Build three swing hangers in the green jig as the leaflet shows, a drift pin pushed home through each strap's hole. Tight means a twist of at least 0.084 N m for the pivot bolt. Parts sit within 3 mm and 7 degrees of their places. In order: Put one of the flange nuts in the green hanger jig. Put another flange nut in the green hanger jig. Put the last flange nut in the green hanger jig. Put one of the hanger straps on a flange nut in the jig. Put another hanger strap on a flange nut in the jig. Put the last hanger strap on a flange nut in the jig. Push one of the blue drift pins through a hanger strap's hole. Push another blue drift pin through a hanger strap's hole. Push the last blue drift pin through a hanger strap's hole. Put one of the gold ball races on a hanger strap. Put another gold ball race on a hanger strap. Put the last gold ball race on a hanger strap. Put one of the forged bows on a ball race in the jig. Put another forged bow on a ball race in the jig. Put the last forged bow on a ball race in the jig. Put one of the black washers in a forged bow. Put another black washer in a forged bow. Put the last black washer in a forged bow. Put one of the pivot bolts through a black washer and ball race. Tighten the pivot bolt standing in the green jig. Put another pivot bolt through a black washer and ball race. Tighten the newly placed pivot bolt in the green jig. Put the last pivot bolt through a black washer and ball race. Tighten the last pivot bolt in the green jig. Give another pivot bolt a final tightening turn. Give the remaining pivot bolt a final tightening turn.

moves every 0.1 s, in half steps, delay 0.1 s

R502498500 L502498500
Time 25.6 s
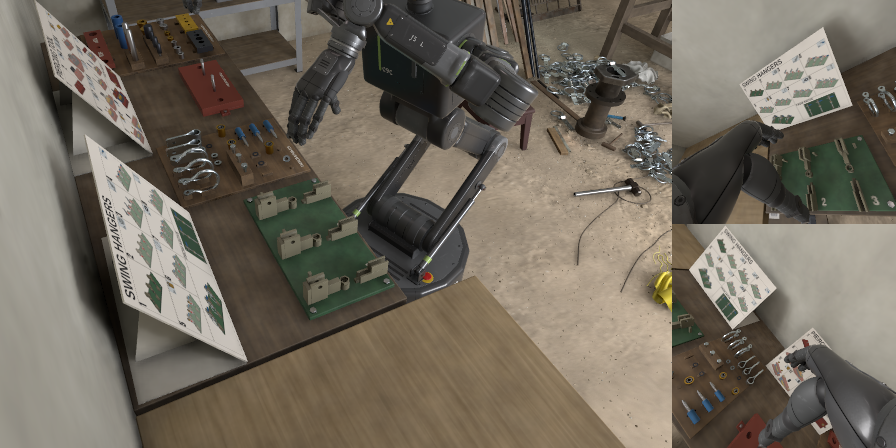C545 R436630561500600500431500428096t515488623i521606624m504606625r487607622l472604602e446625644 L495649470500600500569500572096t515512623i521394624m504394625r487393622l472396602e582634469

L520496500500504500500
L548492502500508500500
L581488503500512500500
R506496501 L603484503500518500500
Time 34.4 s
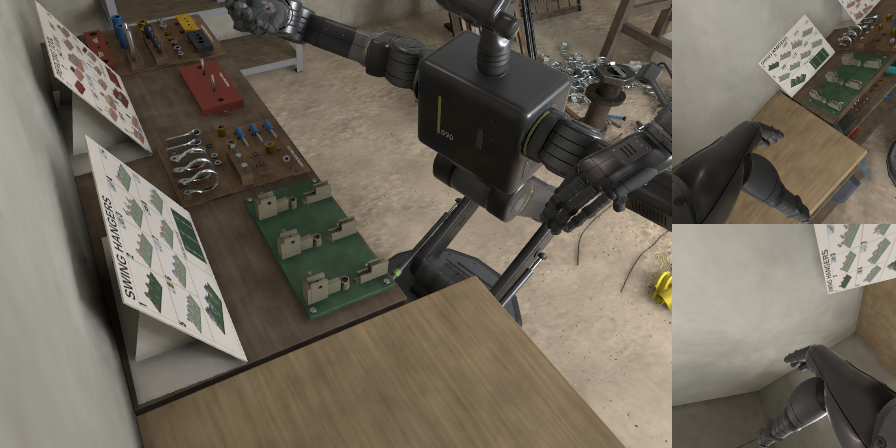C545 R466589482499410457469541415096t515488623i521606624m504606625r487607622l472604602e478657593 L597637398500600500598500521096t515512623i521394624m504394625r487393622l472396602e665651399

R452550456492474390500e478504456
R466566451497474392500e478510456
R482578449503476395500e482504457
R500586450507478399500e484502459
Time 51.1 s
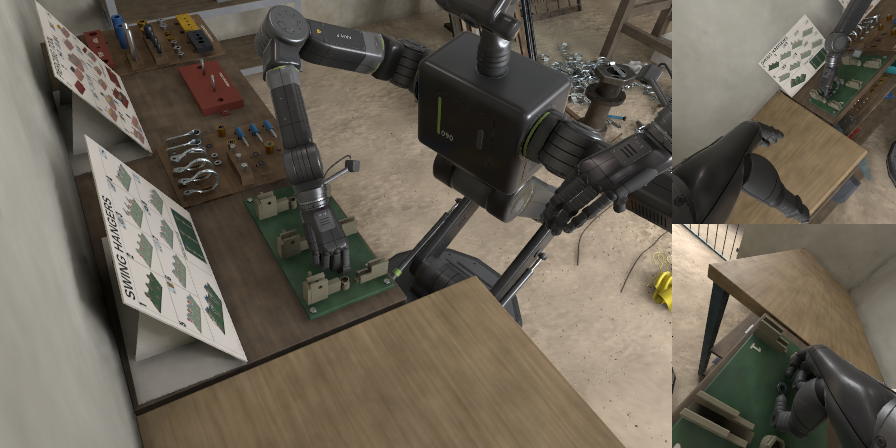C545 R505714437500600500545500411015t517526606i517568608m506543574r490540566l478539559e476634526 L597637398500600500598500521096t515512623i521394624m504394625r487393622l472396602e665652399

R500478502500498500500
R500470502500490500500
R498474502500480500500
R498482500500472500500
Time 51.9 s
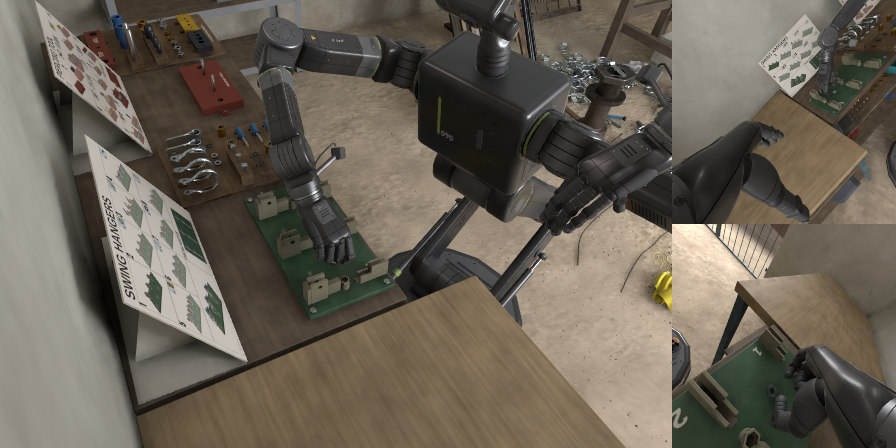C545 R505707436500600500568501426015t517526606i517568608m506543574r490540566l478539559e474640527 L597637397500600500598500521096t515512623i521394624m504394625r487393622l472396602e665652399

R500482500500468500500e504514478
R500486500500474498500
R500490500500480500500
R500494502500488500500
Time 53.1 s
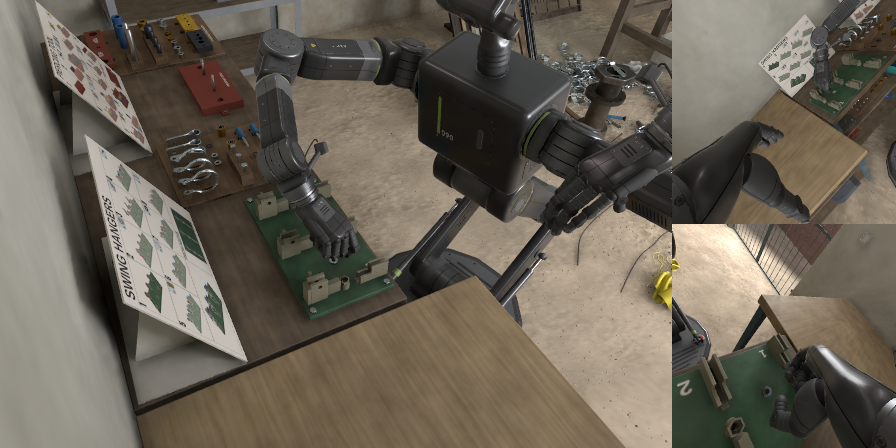C545 R504704436500600500583500445015t517526606i517568608m506543574r490540566l478539559e474644522 L597637398500600500598500521096t515512623i521394624m504394625r487393622l472396602e665651399

R503536508
R503544508
R503536506e498516498
R501528506e500510496
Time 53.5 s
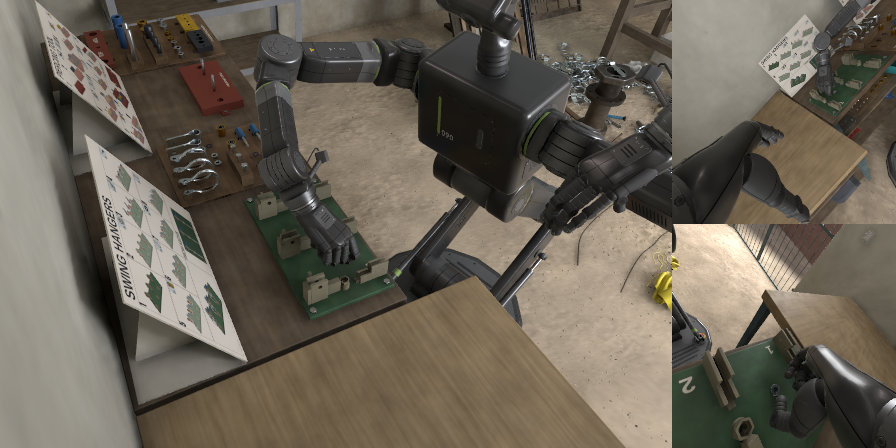C545 R505710436500600501583500445015t517526606i517568608m506543574r490540566l478539559e474648522 L597637397500600500598500521096t515512623i521394624m504394625r487393622l472396602e665651399

R500522504e500510496
R500514502e500508498
R500504502
hold
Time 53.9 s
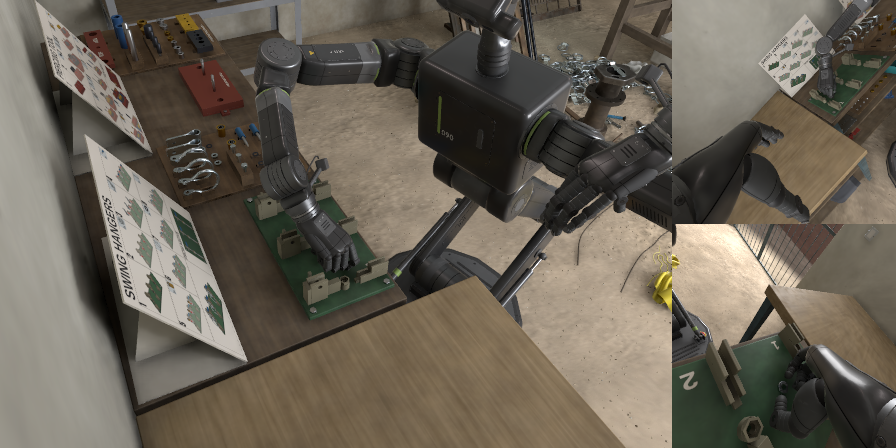C545 R505715437500600501583500445015t517526606i517568608m506543574r490540566l478539559e473650522 L597637397500600500598500521096t515512623i521394624m504394625r487393622l472396602e666651399

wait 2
Rt500503500i500497500
Rt500505500i500495500
hold
Rt501503500i501495500
Ri501495500
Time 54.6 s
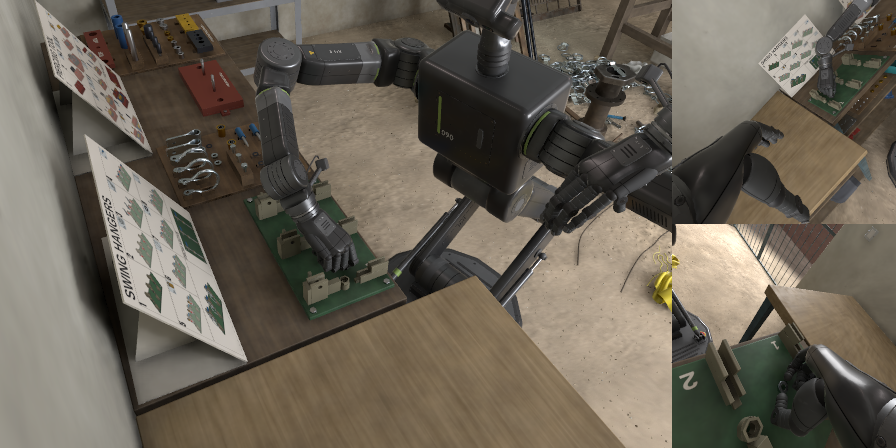C545 R505715437500600500583500445009t517530606i518564608m506543574r490540566l478539559e473649522 L597637397500600500598500521096t515512623i521394624m504394625r487393622l472396602e666651399

Rt501501500i501495500
Rt500502500i501495500
Rt500501500i500497500
Rt500501499i500498498
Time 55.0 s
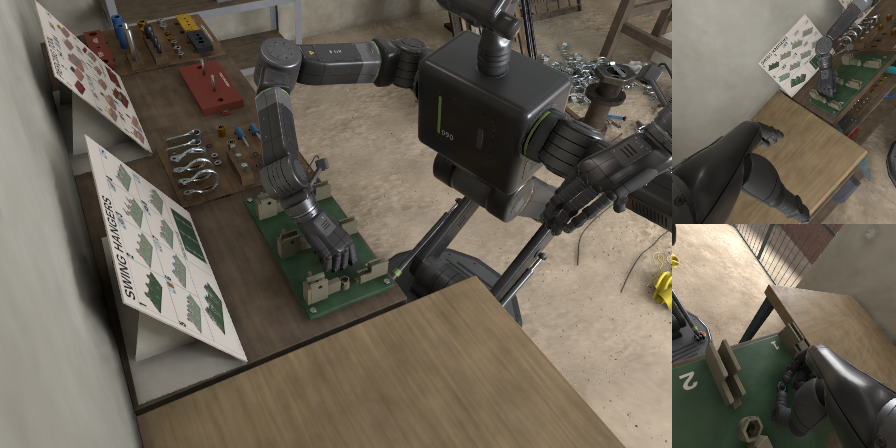C545 R505715437500600500583500445005t518532607i519559608m506543574r490540566l478539559e473649522 L597637398500600500598500521096t515512623i521394624m504394625r487393622l472396602e666651399

Rt500502498i500498497m500500497r500500497l501500497
Rt500503498i500496498
Rt500503499m500500497r500500497
Rm500500497r500500497l500500498
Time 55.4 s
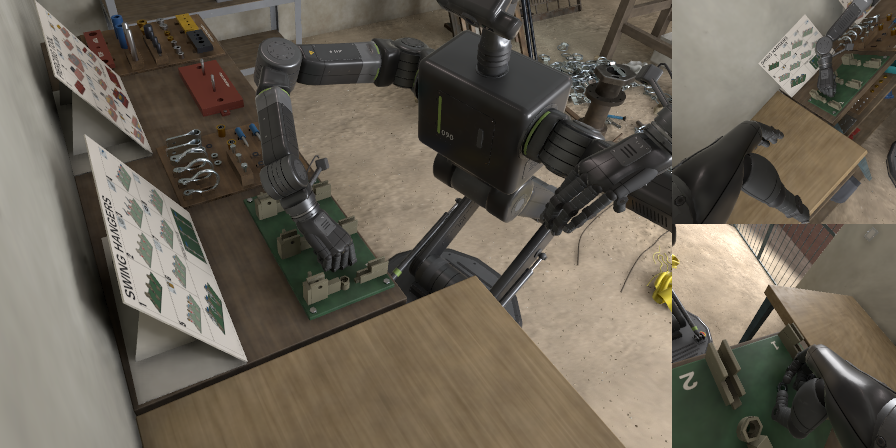C545 R505715437500600500583500445003t518533606i518559607m507544572r490540564l479539557e473649522 L597637398500600500598500521096t515512623i521394624m504394625r487393622l472396602e666651399

Ri501496499m500500497l500501498
Rm500500497r500501498
hold
Rm500501498r500501498l500501499e498514500
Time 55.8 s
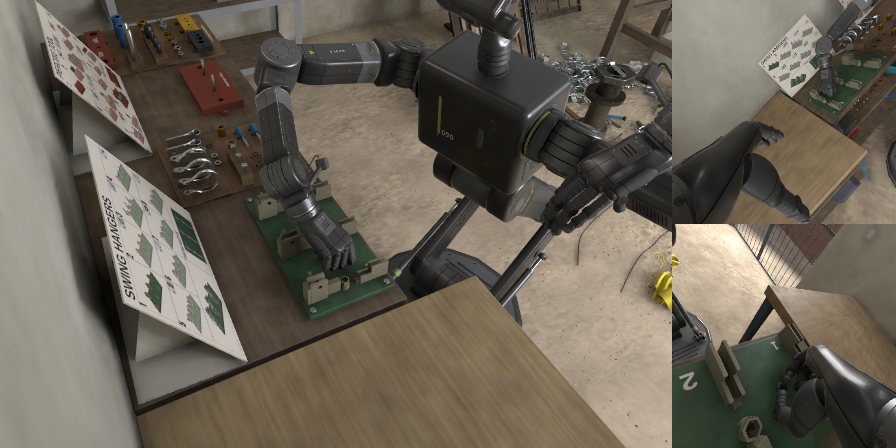C545 R505714437500600500583500445003t518533606i519558608m507544568r490540561l479540555e474649522 L597637398500600500598500521096t515512623i521394624m504394625r487393622l472396602e666651399

Re494534503
Re491554509
Re492562505
Re496564504
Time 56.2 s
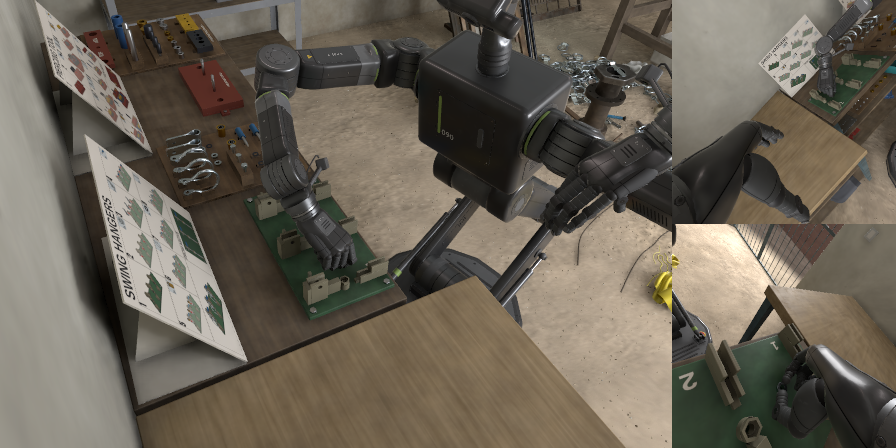C545 R505714437500600500583500445003t518533606i519558608m507545566r490541559l478541554e472655523 L597637398500600500598500521096t515512623i521394624m504394625r487393622l472396602e666651399

Re500564502
Re504564500
Re506564497
Re509564493
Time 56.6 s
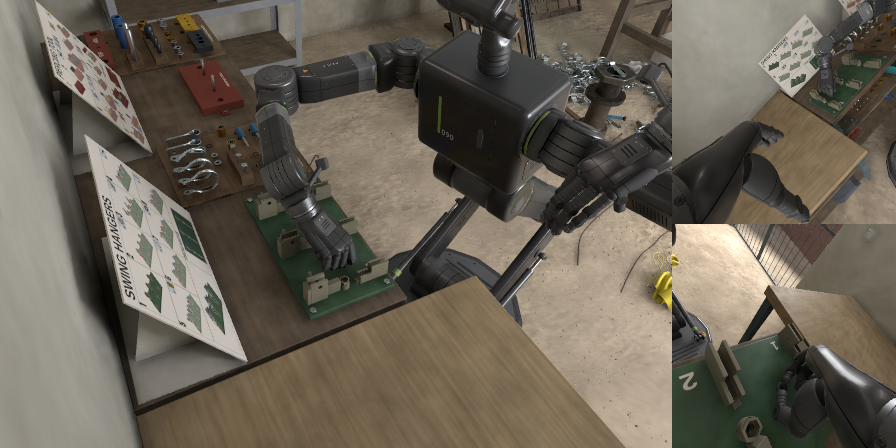C545 R505714437500600500583500445003t518533606i519558608m507545566r490541559l478541554e472668524 L597637398500600500598500521096t515512623i521394624m504394625r487393622l472396602e666651399

Re513566491
R500490502e513550491
R500476502500502500500e509522493
R502466500498510500500
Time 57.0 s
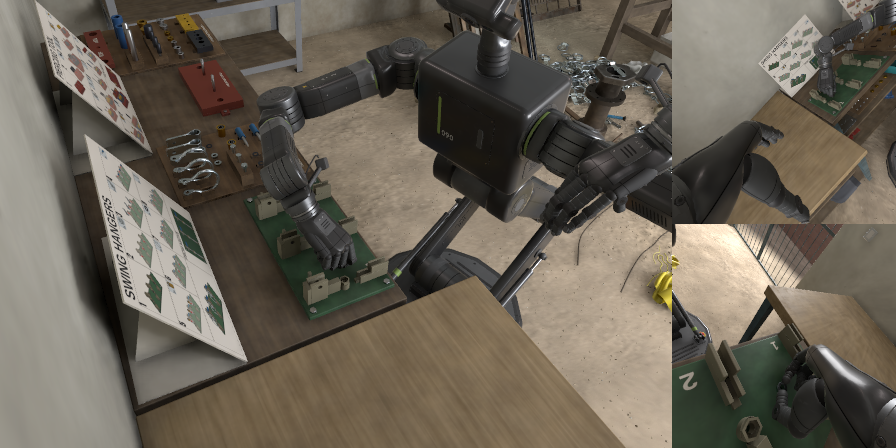C545 R505714437500600500583500445003t518533606i519558608m507545566r490541559l478541554e474680522 L597637397500600500598500521096t515512623i521394624m504394625r487393622l472396602e665651399

R504466498496520500500
R503472494494528501500
R503474488494534501500
R505480486494538501500
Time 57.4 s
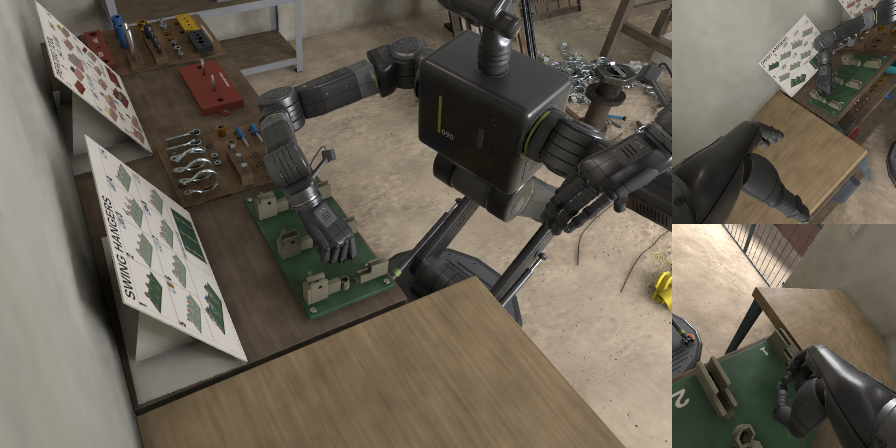C545 R505708436500600498576499435003t518533606i519558608m507545566r490541559l478541554e474679524 L598637398500600500598500521096t515512623i521394624m504394625r487393622l472396602e666651399

R505484486494540503500
R507488485494540503500
R507488483494538503500
R507492483494538503500
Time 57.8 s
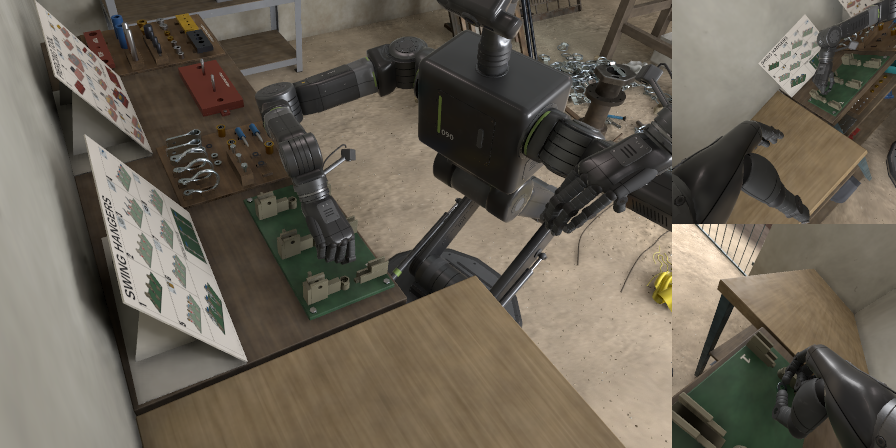C545 R506705432498600495555497417003t518533606i519558608m507545566r490541559l478541554e473677525 L597637398500600500598500521096t515512623i521394624m504394625r487393622l472396602e666651399

R507494483494538503500e499486492
R507494483494538503500
R507496483496538504500
R508496481496538504500
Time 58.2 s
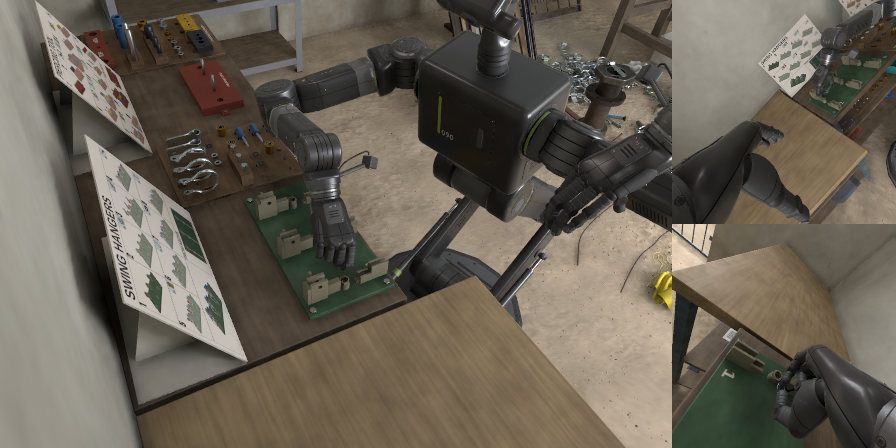C545 R507704428494600493531495405003t518533606i519558608m507545566r490541559l478541554e473675524 L597637397500600500598500521096t515512623i521394624m504394625r487393622l472396602e666651399

R508498481496540504500
R506500481494538505500
R507500483496536504500
R507502487496530504500
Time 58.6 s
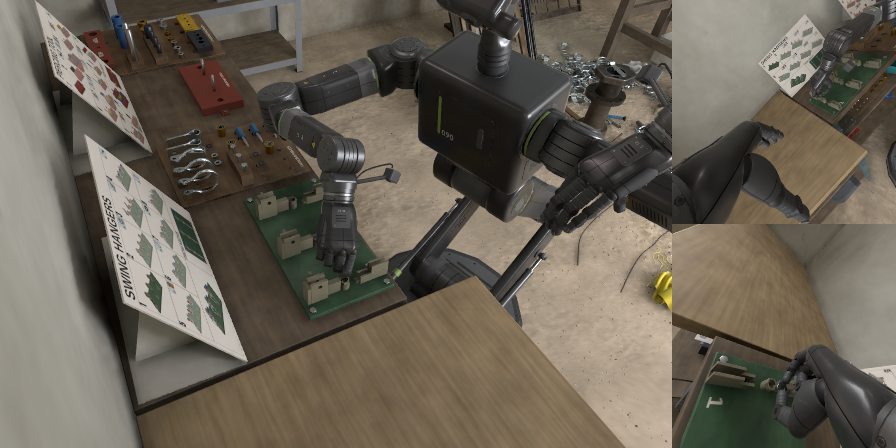C545 R509704424489599492505493400003t518533606i519558608m507545566r490541559l478541554e475674519 L597637397500600500598500521096t515512623i521394624m504394625r487393622l472396602e666651399

R503500492498522502500
R502502496498512502500
hold
hold
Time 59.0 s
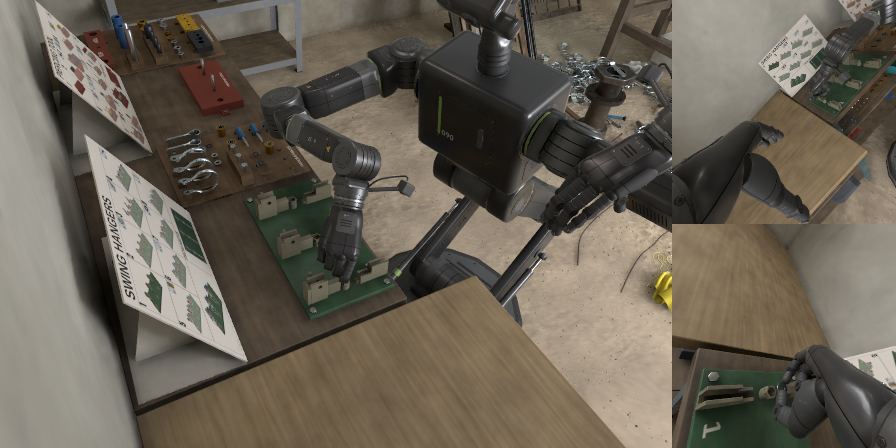C545 R509704421486599493488491401003t518533606i519558608m507545566r490541559l478541554e477674515 L597637397500600500598500521096t515512623i521394624m504394625r487393622l472396602e665651399

hold
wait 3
R500514504500506500500
R500526504500508498500
R500526504500506498500
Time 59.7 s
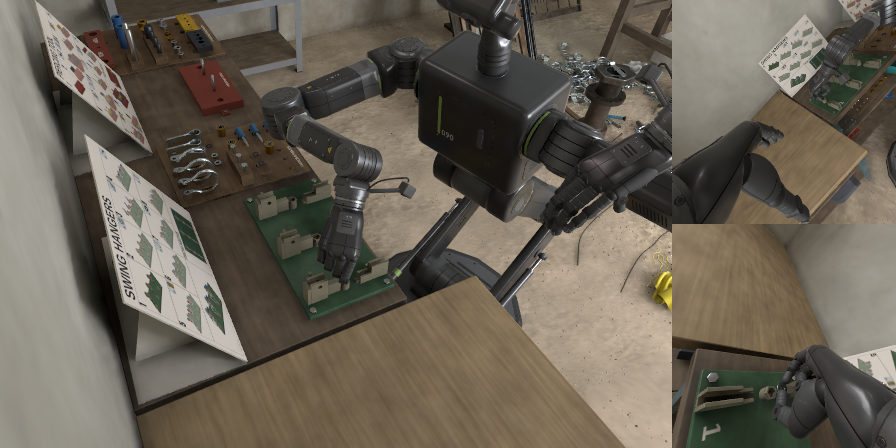C545 R509705421486599493487491401003t518533606i519558608m507545566r490541559l478541554e477675514 L597637398500600500598500521096t515512623i521394624m504394625r487393622l472396602e665651399

R500512502
R500504504
R502504504
R504504504
